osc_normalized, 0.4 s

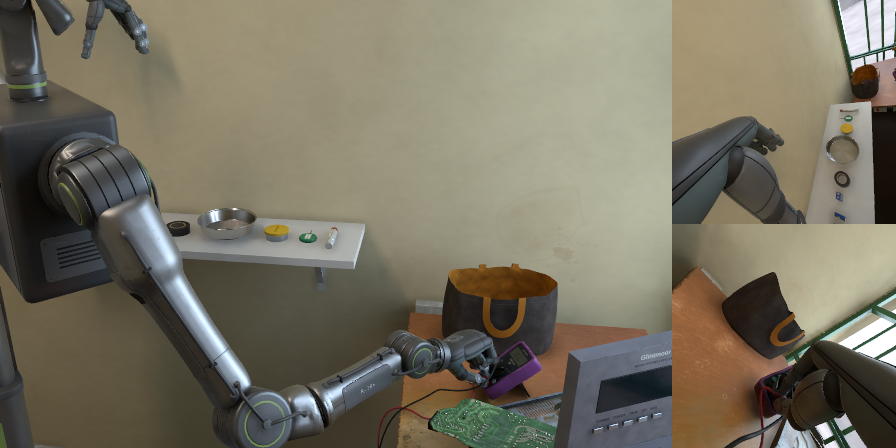R 738 -460 53, 52 -26 -82, 85 27 45, 0, tips 17 48 147, 20 66 149, 8 53 75, -12 51 66, -26 50 60. L 337 369 661, 0 0 -100, -100 0 0, 114, tips 18 13 147, 25 -124 148, 5 -124 149, -15 -125 145, -33 -123 122. Camera -230 -1247 889, 55 74 -38, 80 -60 0

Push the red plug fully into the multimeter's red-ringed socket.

[0.004, -0.007, -0.032, 0.000, 0.000, 0.000, 1.00, 0.000, 0.000, 0.000, 0.000, 0.000, 0.000, 0.000, 0.000, 0.000, 0.000, 0.000, 0.000, 0.000, 0.000, 0.000, -0.007, 0.005, 0.000, 0.000, 0.000, 0.000, -1.00, 0.000, 0.000, 0.000, 0.000, 0.000, 0.000, 0.000, 0.000, 0.000, 0.000, 0.000, 0.000, 0.000, 0.000, 0.000]
